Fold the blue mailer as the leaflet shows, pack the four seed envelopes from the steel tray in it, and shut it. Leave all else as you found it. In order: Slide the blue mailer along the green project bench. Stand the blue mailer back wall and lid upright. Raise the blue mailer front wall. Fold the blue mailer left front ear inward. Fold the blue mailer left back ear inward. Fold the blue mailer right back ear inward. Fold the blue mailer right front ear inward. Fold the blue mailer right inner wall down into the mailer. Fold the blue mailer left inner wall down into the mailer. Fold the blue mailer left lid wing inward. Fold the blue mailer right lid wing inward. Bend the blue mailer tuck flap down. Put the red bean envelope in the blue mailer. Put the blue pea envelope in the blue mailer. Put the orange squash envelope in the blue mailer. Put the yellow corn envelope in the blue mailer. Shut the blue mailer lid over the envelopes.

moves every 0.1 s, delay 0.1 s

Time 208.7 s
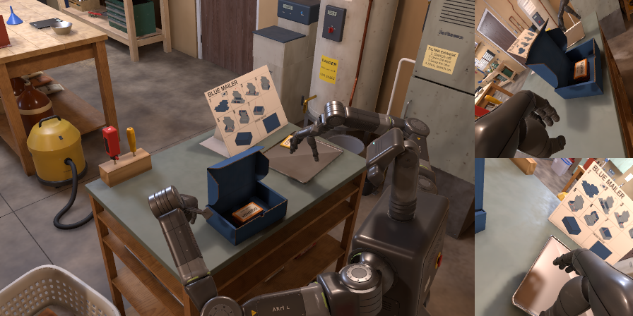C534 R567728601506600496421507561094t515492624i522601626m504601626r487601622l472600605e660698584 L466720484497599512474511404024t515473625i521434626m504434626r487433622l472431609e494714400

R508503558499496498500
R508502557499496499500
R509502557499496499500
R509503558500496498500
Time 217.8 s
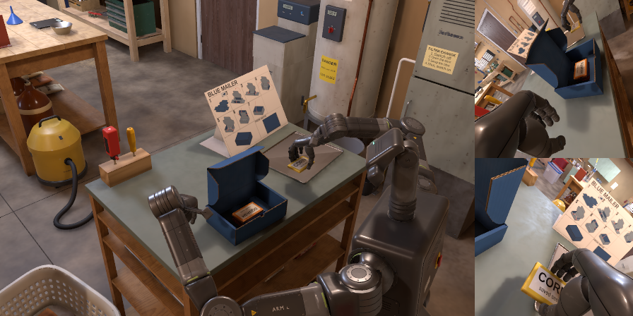C534 R561728575498600503426497567054t515512624i520580625m504580625r488579622l472575609e652695585 L466720484497599512474511404024t515473625i521434626m504434626r487433622l472431609e493715401

R494493438499504500500
R493494439499504499500
R486495443500503499500e440476495
R474497450500503500500
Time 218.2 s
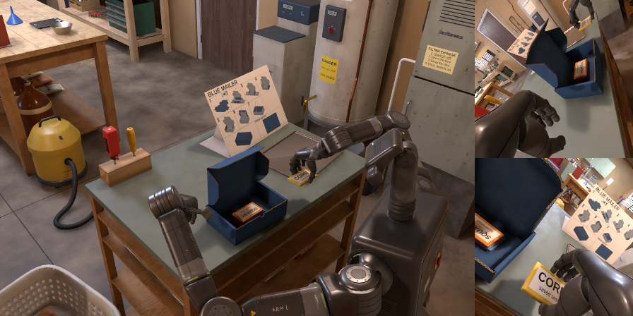C534 R559726551498600502430497571054t515512624i521580626m504580626r487579622l472575609e633688585 L466720484497599512474511404024t515473625i521434626m504434626r487433622l472431609e493714400

R462499457
R454502463
R450502468
R449503473e446495476
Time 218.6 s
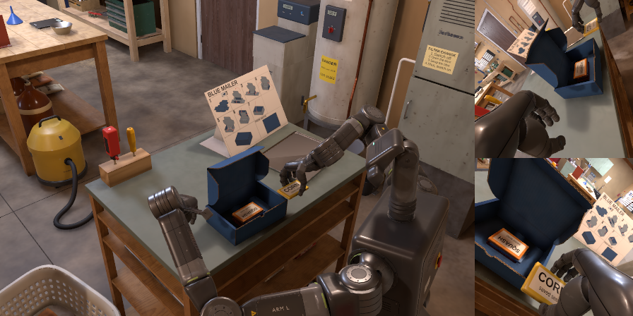C534 R544726535498600502431497573054t515512624i521580626m504580626r487579622l472575609e608684578 L466720484497599512474511404024t515473625i521434626m504434626r487433622l472431609e493714400

R449502481m501494498e455498477
R450503492e465500480
R452505501
R457509507
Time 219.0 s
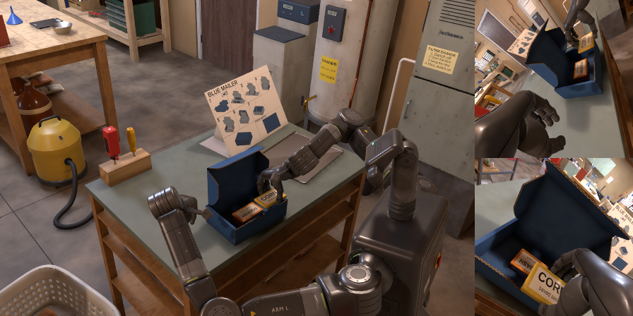C534 R525728528499600502431498573053t515512624i521580626m504580625r487579622l472575609e593683569 L466720483497599512474511404024t515473625i521434626m504434626r487433622l472431609e493714400

R465514509
R477522511
R487526510
R495526508
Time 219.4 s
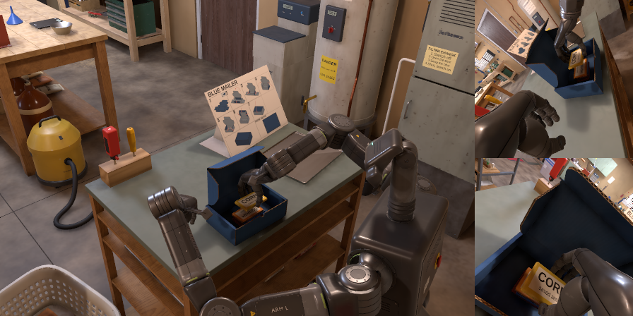C534 R512734531499600502431498573053t515512624i521580626m504580625r487579622l472575609e588689567 L466720484497599512474511404024t515473625i521434626m504434626r487433622l472431609e493714400

R499522504
R501519502e499508501
R502513500
R502506500
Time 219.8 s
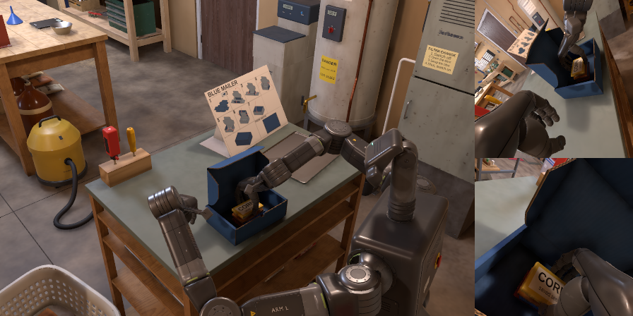C534 R511744532498600502431497572053t515512624i521580626m504580625r487579622l472575609e587692568 L466720484497599512474511404024t515473625i521434626m504434626r487433622l472431609e493714400

hold
hold
R501499501t499510499i500494499m500496499 L501500509500505502500t500501500i500498500m500498500r500499500l500499500
Rt500504500i500498500m500498500 L500501518500510505500t500506500i500493500m500493500r500493500l501494500
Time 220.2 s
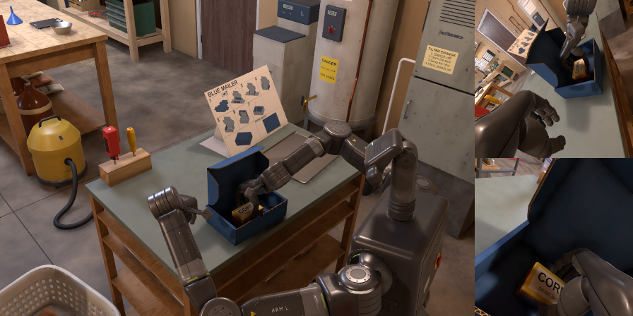C534 R511744532498600502431497572054t515512624i521580626m504580625r487578622l472575609e587693568 L466720484497599512473511404024t515473625i521434626m504434626r487433622l472430609e493714401

Rt500499500i500501500m500501500r500501500 L500501524499514506500t500512500i500488500m500488500r500489500l501489500
R501497501t500499500i500502500r500502500l500502500 L499501524499514507500t500516500i500484500m500484500r500485500l501487500
R502487500t500499500i500502500m500502500r500503500l500503500 L500500523500514506500t500518500i500483500m500483500r500483500l500486500
R502474499t500498500i500502500m500503500r500503500l500503500 L500501522500513506500t500518500i500482500m500482500r500483500l500486498
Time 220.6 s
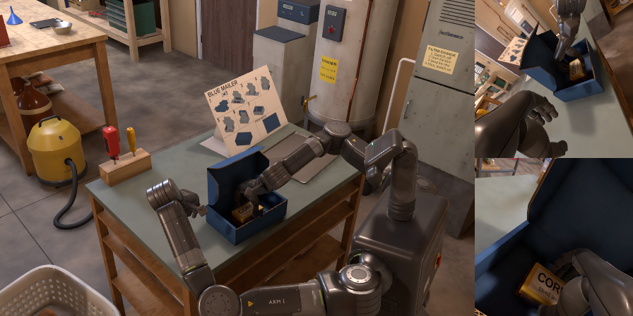C534 R511744532498600502431497572057t515510624i521582626m504582625r487580622l472576609e587692568 L465721492492599512457508410052t515487625i521419626m504419626r487420622l473418609e492712412

R503464497t500495500i500505500m500505500r500506500l500506500 L501500514500509504500t500518499i500483499m500482499r500482499l500487496
R506459495t500494500i500507500m500507500r500509500l500513500 Lt500517498i500487499m500483499r500483499l500486494
R512460488501501500500t500496500l501510500e502476494 L501499500500501501500l499489495
R519462480501502501500r501504500 Li500494499r500494500
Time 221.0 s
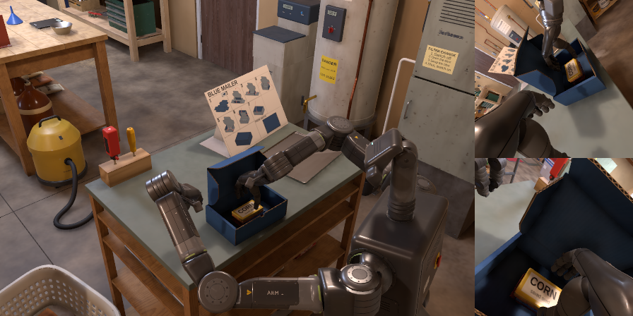C534 R512731531498600502431497573068t515505625i521588626m504588625r487588622l472588609e588685566 L464721497489599513448505415096t515509624i521399625m504397625r487397621l473400605e492711417

R526465472502503502500l500502499
R529466470502503502500e504463486
R522460477503503502500e509451481
R513453488503502502500e513453482
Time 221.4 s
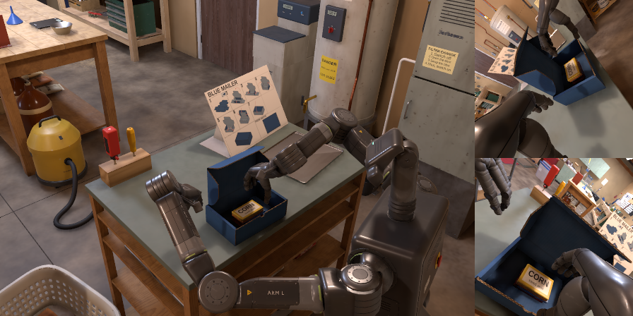C534 R521718521495600505434493575071t515504624i521589626m504589625r488590622l472591608e590671561 L464721497489598513448505415096t515512623i521394624m504394625r487393622l472396602e492711417

R505447497503501503500e513464485
R501444502503500503500e516464484
R498442504504500503500e516465483
R497443505504500503500e512472484
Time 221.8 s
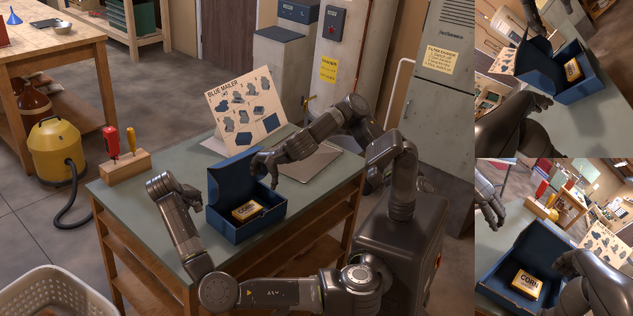C534 R522695520491599510435487575071t515504624i521589626m504589625r488590622l472592608e596656555 L464721497489598513448505415096t515512623i521394624m504394625r487393622l472395602e492711417

R493451510e507484489
R488463517502500502500
R480479526 L501499501
R474490532
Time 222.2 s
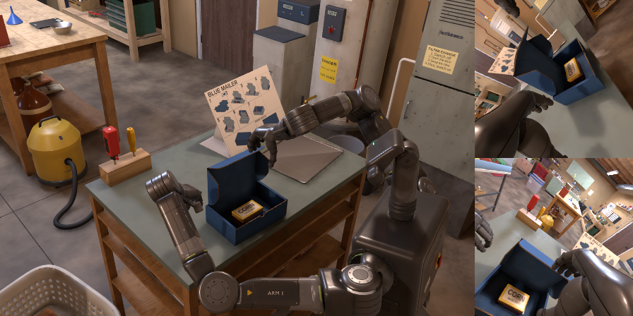C534 R518681525489599513436483575071t515504624i521589626m504589625r488590622l472592608e598652552 L464721497489598513448505415096t515512623i521394624m504394625r487393622l472395602e492711417

R471498536
R470499537
R471499537e488510500
R471499536e485513499
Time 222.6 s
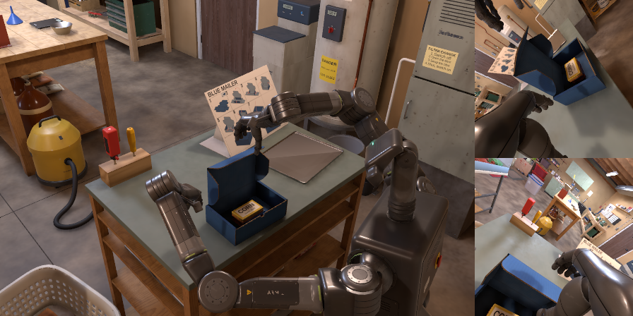C534 R506680538490599513436483575071t515504625i521589626m504589625r488590622l472592608e593657553 L464721497489598513448505415096t515512623i521394624m504394625r487393622l472395602e492711417

R471498536e483512496
R472500534
R482499523
R493500510
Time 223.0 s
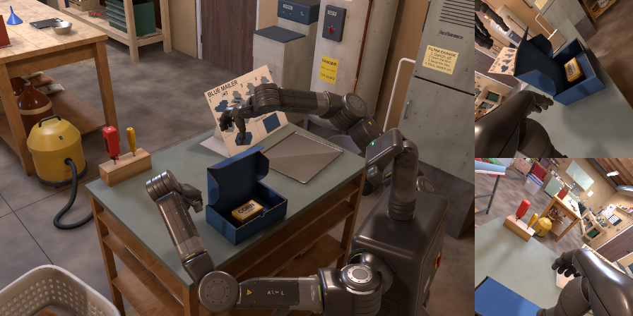C534 R495680551490599513436484575071t515504625i521589626m504589625r488590622l472592608e587661551 L464721497489598513448505415096t515512623i521394624m504394625r487393622l472395602e492711417

hold
hold
hold
hold
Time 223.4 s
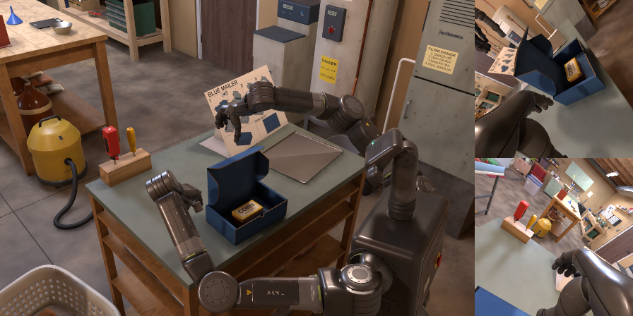C534 R494680552489599513436483575071t515504625i521589626m504589625r488590622l472592608e587661551 L464721497489598513448505415096t515512623i521394624m504394625r487393622l472395602e492711417

R501499501
L502498501
hold
L502498501
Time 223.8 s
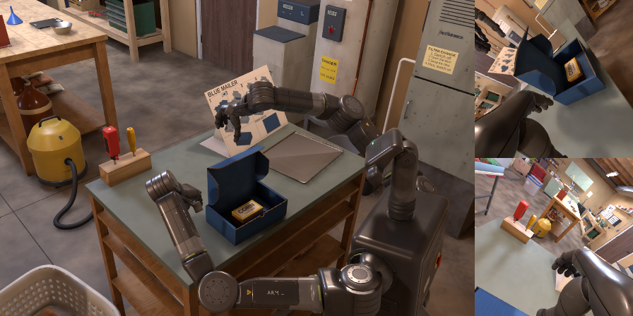C534 R493680552489599513436483575071t515504625i521589626m504589625r488590622l472592608e587661551 L464721497489598513448505415096t515512623i521394624m504394625r487393622l472395602e492711417

hold
hold
R506509494498500498500t500505500i500496500m500495500r500495500l500493501
R510518489496500497500
R513524486495500496500i500496500m500495500r500495500
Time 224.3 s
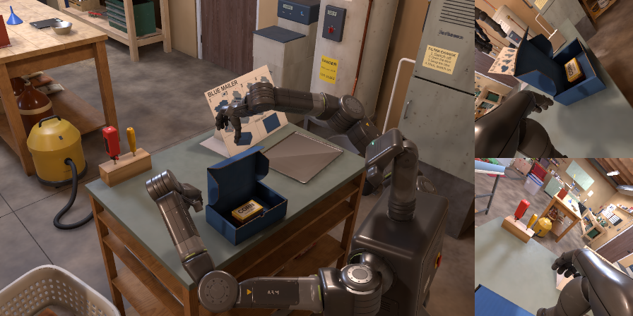C534 R495683550491599511436486575064t515507625i521587626m504586625r488586622l472586609e588662552 L464721497489598513448505415096t515512623i521394624m504394625r487393622l472395602e492711417

R512522488495500497500t500504500i500496500m500497500r500497500
R512521488496500497500t500509500i500496500m500497500
R512520487497500497500t500501500i500499500m500499500
R515518483t500507500i500496500m500497500r500499500
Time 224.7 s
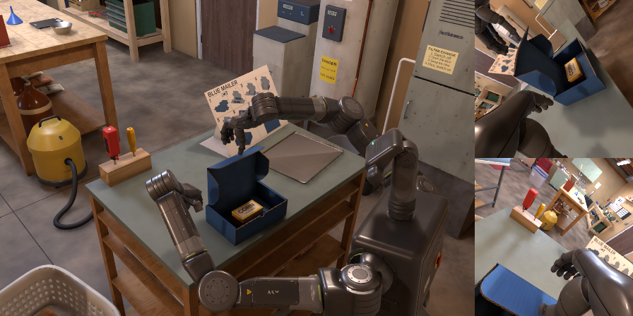C534 R499692545495600506435492576054t515514625i521583626m504582625r488584622l472585609e589665556 L464721497489598513448505415096t515512623i521394624m504394625r487393622l472395602e492711417

R519518479499500499500t500497500i500499500m499500500e506501506
R522519476499500499500
R523521475t500495500i500501500m500501500 L502499502
R523523474500500500500t500496500i500501500 L500499511500502500500
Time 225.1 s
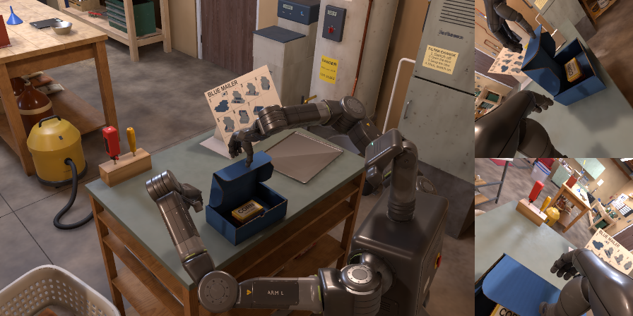C534 R507699537496600505435494576054t515512625i521581626m504582625r488583622l472585609e591665558 L464721497489598513448505415096t515512623i521394624m504394625r487393622l472395602e492711417

R523526475502500502500t500496500 L499500521500505500500
R521528477504500503500 L498501527501507500500
R520530478505500504500e498503501 L498501529501508500500
R518530479507500506500e495503498 L497501528501507500500
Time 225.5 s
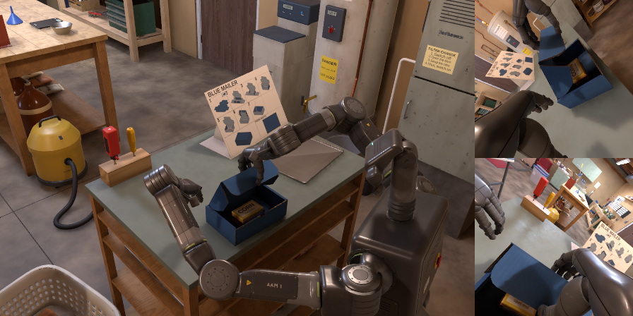C534 R514710528492599509436488576059t515509624i521583626m504583625r488583622l472585609e592667560 L463722506490598515441506419096t515512623i521394624m504394625r487393622l472395602e493709427

R516528482508500506500t500505500i500498500m500498500r500495500l500496500e494501496 L497500526501507501500
R510519489506500504500t500510500i500496500l500495500e494503497 L499501517
L500499507500502501500
Rt500507500i500496500m500497500r500497500l500497500
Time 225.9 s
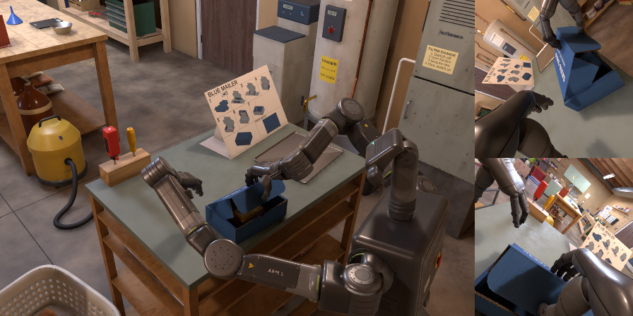C534 R518717523486598517437478574053t515514625i521581626m504582625r488579622l472580609e590667559 L462723513491598516436507423096t515512623i521394624m504394625r487393622l472395602e495705437

R501499500t500506499i500496499m500497499r500496500l500497500
Rt500506499i500495499m500496499r500496500l500497500 L502498500
Rt500506499r500499500l500497500
Rt500504500m500497500r500499500
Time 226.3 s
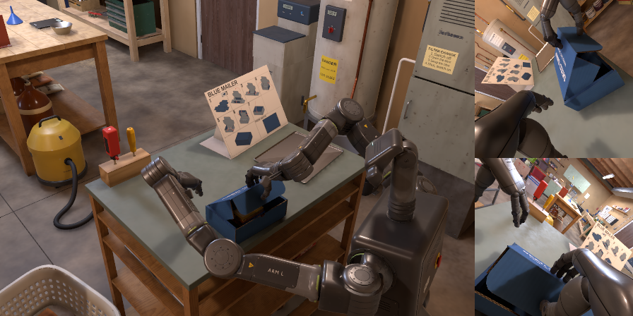C534 R518717523486598517437478574046t515517624i521578625m504579625r488577622l472576609e590667559 L462722513491598516436506423096t515512623i521394624m504394625r487393622l472395602e495705437

Rt500502500i500497500l500498500 L502498499
Rt500501500i500498500
Rt501500500
L502499500
Ri500499500m500499500
Rt500499500
L506501510500501500500
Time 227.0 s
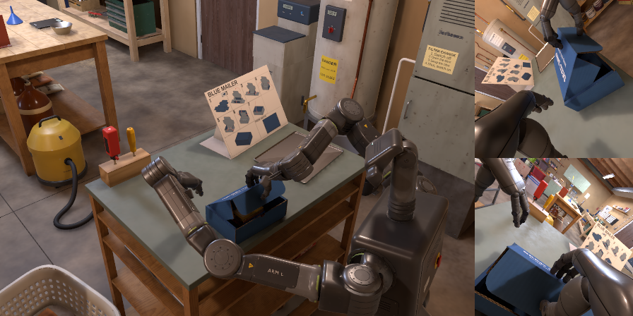C534 R518717523486598517437478574047t515516624i521578625m504578625r488576622l472575609e590667559 L462722513491598516436506423096t515512623i521394624m504394625r487393622l472395602e495705437

L514506528500504500500
L522510544500506500500
L526512549500506500500
L531510547500505501500
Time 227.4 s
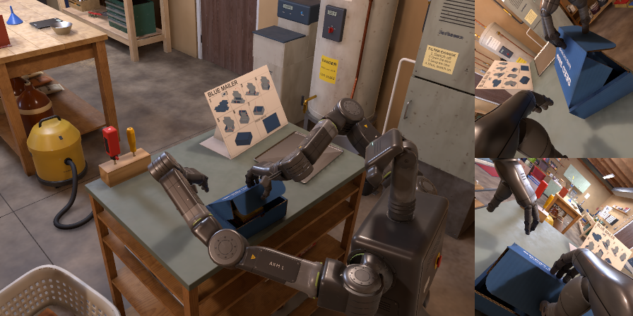C534 R518717523486598517437478574048t515515624i521578625m504578625r488576622l472575609e590667559 L468726527492598516432507427096t515512623i521394624m504394625r487393622l472395602e500703449

L536508542500504501500
L540506537500504501500
L540507533e511505517
L534510525501502500500
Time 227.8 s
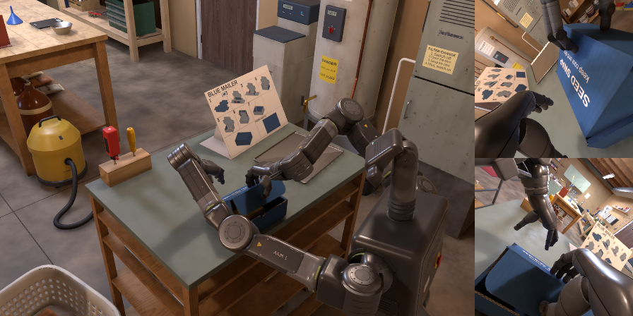C534 R518717523486598517437478574048t515515624i521578625m504578625r488576622l472575609e590667559 L482729542492598516428506431096t515512623i521394624m504394625r487393622l472395602e505704459

L524515515
L514519504
Rt499500500 L508520498500500500500
L505517495
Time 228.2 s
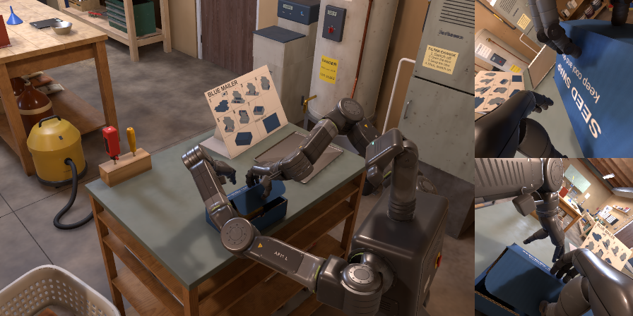C534 R518717523486598517437478574048t515515624i521578625m504578625r488576622l472575609e590667559 L488736546492598517427506431096t515512623i521394624m504394625r487393622l472395602e505710458

L506512493
L506506493
L506503492
L506501494
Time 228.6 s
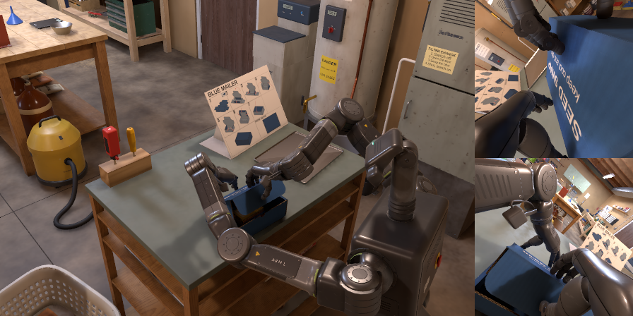C534 R518717523486598517437478574048t515515624i521578625m504578625r488576622l472575609e590667559 L490740544492598517427506432096t514512623i521394624m504394625r487393622l472395602e503715454

hold
Rt500501500 Li501500500
Lt503500500
Li502500500
R500501500
R499505501502500502500 Lt503500500
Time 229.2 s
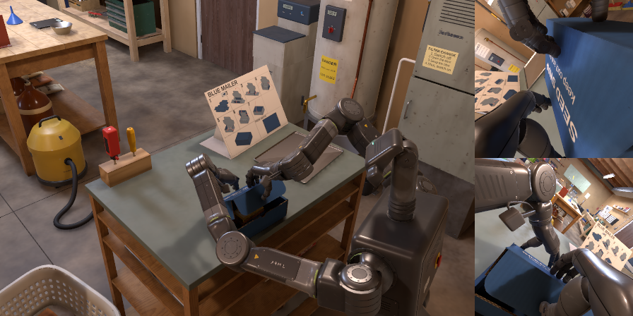C534 R518717523486598517437479574048t515514624i521577625m504578625r488576622l472575609e590667559 L491740543493598517428506431096t514512623i520395624m504394625r487393622l472395602e503716453

R498510503504500503500 Li502499500
R497513504504499503500 Lt504501500
R496513505
R496513506501500502500
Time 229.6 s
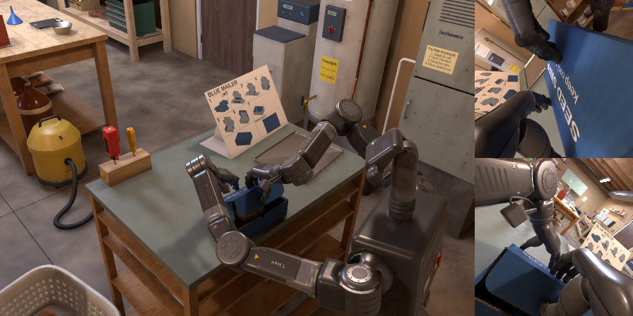C534 R517721525483597520437474573048t515514624i521577625m504578625r488576622l472575609e589669559 L491740543493598517428506431096t514512623i521394624m504394625r487393622l472395602e503716453

R496513505501500502500
R498513503503500503500
R500512501505500503500t501498500i500505500m500505500r500507500l500510500 Li502500500
R502512498505500504500i500506500m500506500
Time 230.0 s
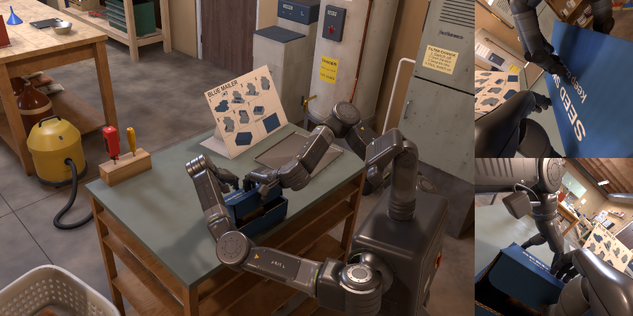C534 R516726526481596522437471572050t514512624i521577625m504578625r488576622l472575609e587672559 L491740543493598517428506431096t515512623i521394624m504394625r487393622l472395602e503716453

R504511496505501504500i500506500m500505500
R505510495504500504500m500503500 Lt504500500i502499500
R505508494503500503500e494500494 L502500498t504499500
R504505496t501503501i500500501
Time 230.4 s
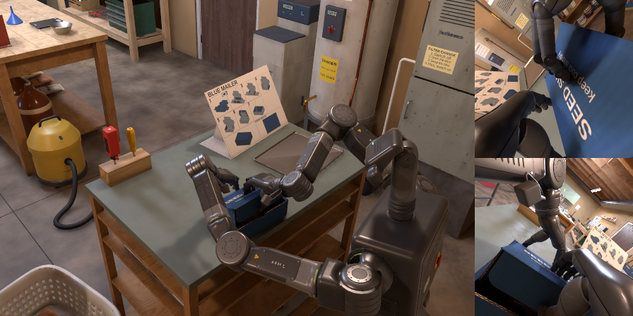C534 R517729525476593528439463570061t515509624i521584625m504585625r488583622l472585609e585673558 L491740543493598517428506431096t515512623i521394624m504394625r487393622l472395602e503716453

Rm500499501
Rt501505500i500498500m500497500 Lt503499500
Rt501506500i500497500 Lt503498500
Rm500496500 Lt503498500
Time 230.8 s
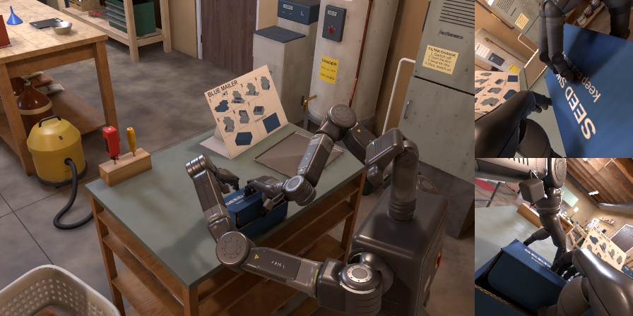C534 R517730524475593528439462570062t515508625i521585625m504585625r488583622l472585609e585672557 L491740543493598517428506431096t516510623i521394624m504394625r487393622l472395602e503716453

Rt501507500i500496500 Lt504498500
Rm500495500
Rt501508499 Lt503499501
R501501500495500496500i500496500m500494500 Lt502499501
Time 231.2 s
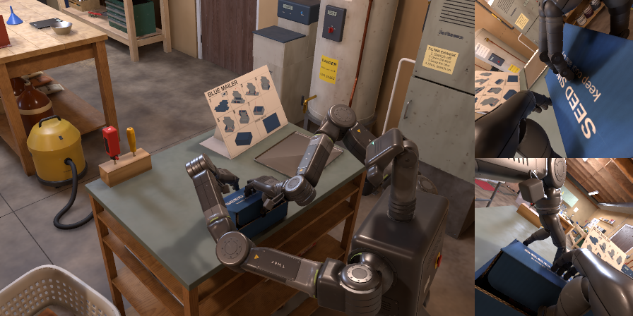C534 R517730524475593529439462570060t515509625i521584625m504585625r488583622l472585609e585672557 L491740543493598517427506431096t517508623i522394624m504394625r487393622l472395602e503716453

R501501500489500491500t501508499
R501502500484501487500i500495500m500493500 Lt502499500
R502504499483501486500t501507500 Li501500500
R502506498482500486500 Lt501500500
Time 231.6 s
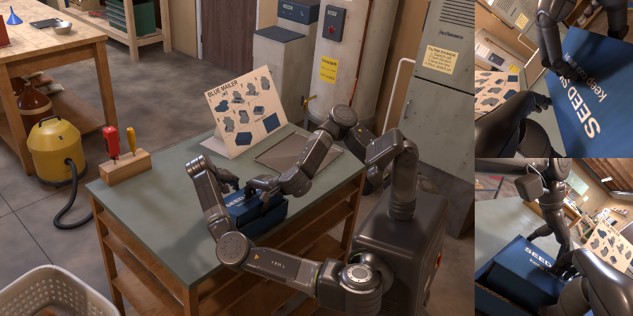C534 R518731524488598514436482575057t515510624i521581626m504585626r488583622l472585609e587674560 L491740543493598517428506431096t516508623i522394624m504394625r487393622l472395602e503716453

R503508497482500486500m500493499 Lt501499500
R503508498485500488500i501498500m500491499
Rt500509500i501499500
R501501499t499502500i500501500m500498500 Lt501500500
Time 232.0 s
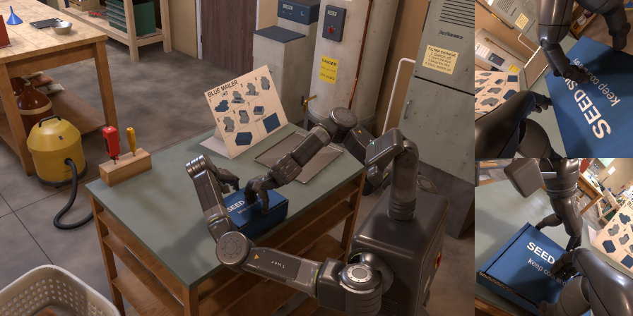C534 R519734523503600496435505576047t516517624i522580626m504577625r488583622l472585609e588679563 L491740543493598517427506431096t516508623i522394624m504394625r487393622l472395602e503716453

Rt499496500m500504500 Li500499500
R501499499500500500500t499494500m500505500
Ri500501500
Rt500497500
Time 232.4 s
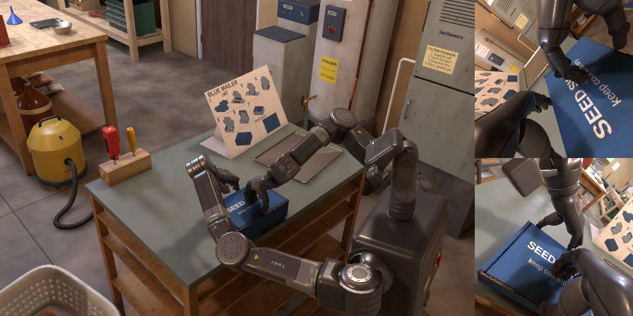C534 R519734523503600496435505576054t515512624i521581625m504582625r488583622l472585609e588679563 L491740543493598517427506431096t516508623i521394624m504394625r487393622l472395602e503716453

R501499500499500499500 Lt500500499
R500502499494500495500i500502500 L501499499
R500505499490500492500 L500499498
Lt500501500
R501503498496499497500
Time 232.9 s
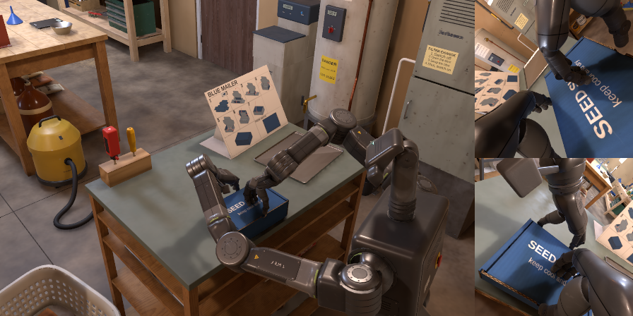C534 R519734522509599489436515575056t515512624i521582625m504582625r488583622l472585609e588681564 L491740543493598517427506431096t516508622i521394624m504394625r487393622l472395602e503716453

Lt499503501i500501500
Lt499503501
Lt500503501
Lt500501500i500501500
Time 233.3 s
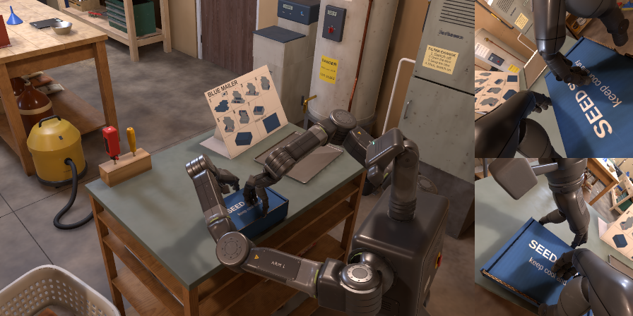C534 R519734522510599487436516575056t515511624i520583625m504582625r488583622l472585609e588681564 L491740543493598517427506431096t515512623i521395624m504394625r487393622l472395602e503716453

Li500502500
Li500503501
Ri501499500 Li500505502
L500499499i500507502
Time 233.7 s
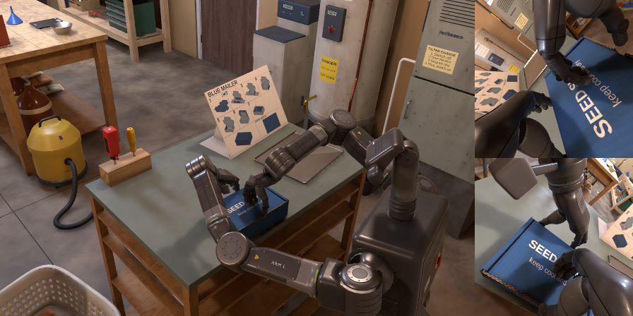C534 R519734522510599487436516575056t515511624i520583625m504582625r488583622l472585609e588681564 L491740543493598517427506431096t515512623i521397625m504394625r487393622l472395602e503716453

L499499498i500505501
Ri501499501 Li500503500
Li500502500
Li500502501
